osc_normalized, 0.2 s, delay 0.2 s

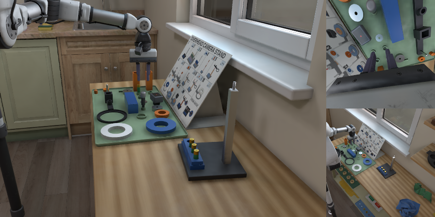R 609 463 107, 0 0 -100, -100 -4 0, 28. Base. Camera 630 -788 492, 5 92 -39, 100 -5 1

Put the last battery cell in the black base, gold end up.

[-0.035, 0.112, -0.074, 0.000, 0.000, 0.000, 0.49, 0.000, 0.000, 0.000]
